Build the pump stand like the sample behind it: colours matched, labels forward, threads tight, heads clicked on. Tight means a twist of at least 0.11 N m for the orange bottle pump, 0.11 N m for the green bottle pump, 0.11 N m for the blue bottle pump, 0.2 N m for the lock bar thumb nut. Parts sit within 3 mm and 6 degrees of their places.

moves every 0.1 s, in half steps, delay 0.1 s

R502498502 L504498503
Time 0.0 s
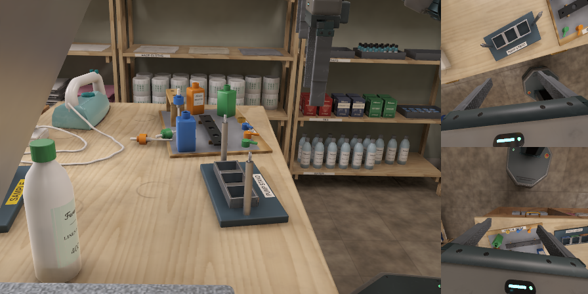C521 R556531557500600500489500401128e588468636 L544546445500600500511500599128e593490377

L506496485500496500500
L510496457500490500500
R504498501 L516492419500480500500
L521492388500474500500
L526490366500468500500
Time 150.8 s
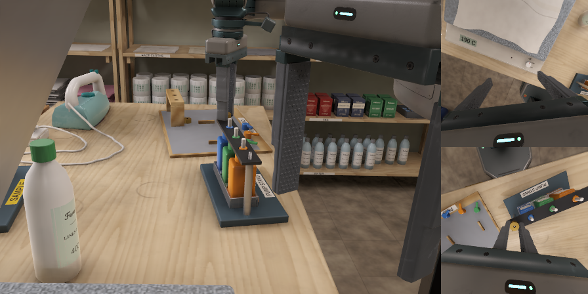C521 R503569478500600500445500417025e513509562 L524542323500600500449500586128e603504307

R502498500500642500500
R502498500498642500500
R502498500498642500500
R502498500500642500500
R502498500500642500500
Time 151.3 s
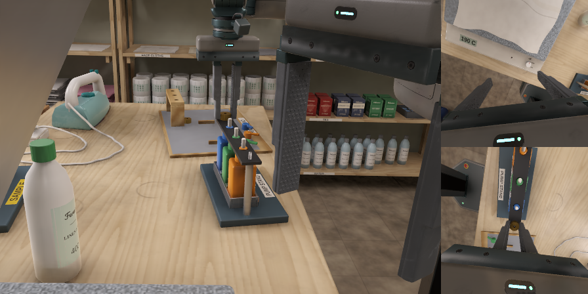C521 R503569478500600500400500495025e513509562 L524542323500600500449500586128e603504307

R502498500500642500500e500492500
R502498500498642500500
R502498500500642500500
R502498500500642500500
R502498500500640500500
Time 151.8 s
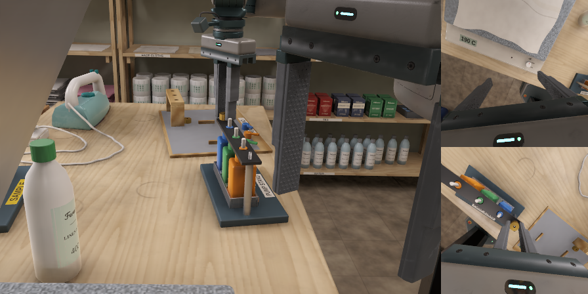C521 R504569478500600500445500584025e513508562 L524542323500600500449500586128e603504307

R502498500498640502500
R502498500500640502500
R502498500500642500500
R502498500500642500500
R502498500500644500500
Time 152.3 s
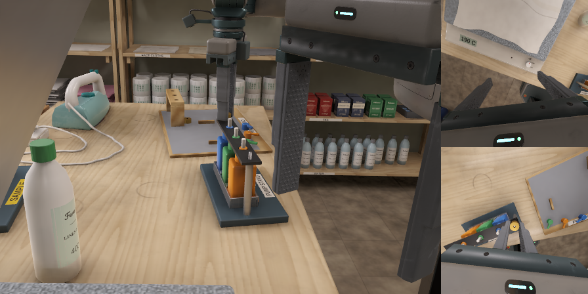C521 R504569478500600500553500585025e513507562 L524542323500600500449500586128e603504307

R502498500500634500500
R502498500500612500500
R502498500500580500500
hold
R502498500500518500500
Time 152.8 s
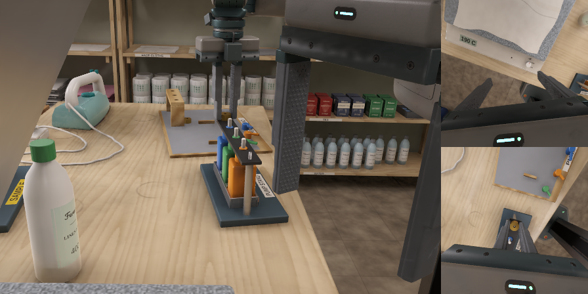C521 R504569478500600500596500528025e513507562 L524542323500600500449500586128e603504307

hold
hold
hold
R502498500500498500510
R502498500500498500509
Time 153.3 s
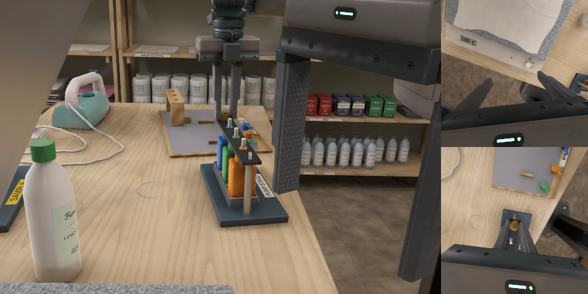C521 R504569478500600500597500523027e513507562 L524542323500600500449500586128e603504307

hold
hold
R501498504498478500500
R501498504498438500500
R504500503500398500500e500502502
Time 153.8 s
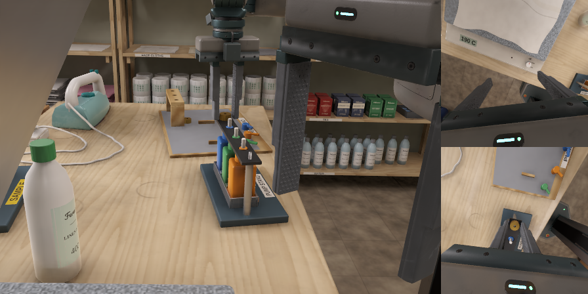C521 R503569478500600500594500535034e513507562 L524542323500600500449500586128e603504307

R504500503500374502500
R504498501500366502500
R502498502500362500500
R502498502500360500500
R502500502500360500500
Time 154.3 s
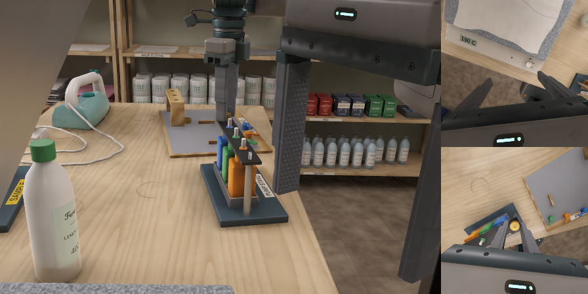C521 R504569478500600500534500594034e513507562 L524542323500600500449500586128e603503307

R502500502500360500500
R502498502500360500500
R502498502500360500500
R502498502500360500500
R502498502500362500500e498500500
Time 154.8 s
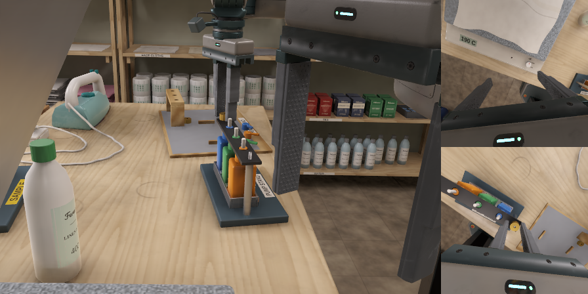C521 R503569478500600500437500577034e513508562 L524542323500600500449500586128e603503307

R502498502498362500500
R502498502498362500500
R504498503498360500500
R504498503500360502500
R502498502500360502500
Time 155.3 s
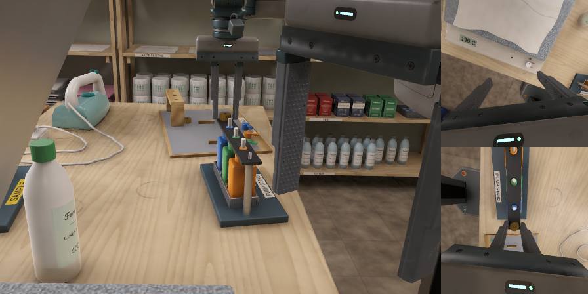C521 R504569478500600500401500486034e513509562 L524542323500600500449500586128e603503307

R502498502500360502500
R502498500500360500500
R502498500500360500500
R502498500500360500500
R502498502500360500500
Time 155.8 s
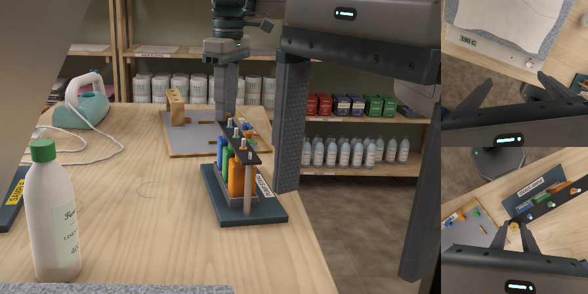C521 R503569478500600500470500404034e513510562 L524542323500600500449500586128e603503307

R504500503500362500500e499494496
R504500503500364500500
R502498502500368502500
R502496502500394502497
R502498502500434502500
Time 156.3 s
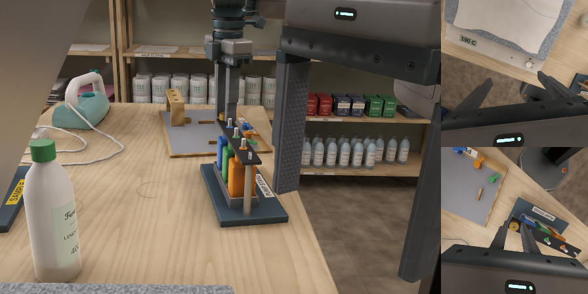C521 R504569478500600500562500422034e513509562 L524542323500600500449500586128e603504307

R502498502500472500485
R502498502
hold
hold
R504498501500516500500
R504498501500542500490
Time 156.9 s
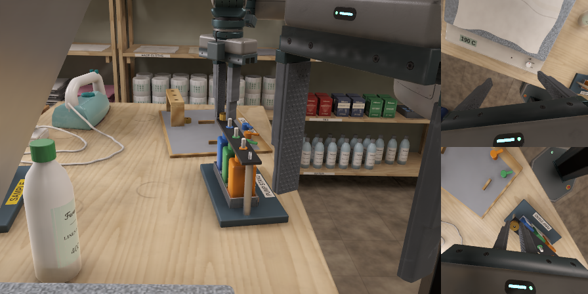C521 R503569478500600500570500429025e513509562 L524542323500600500449500586128e603504307

R504498501500576500500
R504498501500608500500
R504498501500628500500
R504498501500638500500
R504498501500640500500
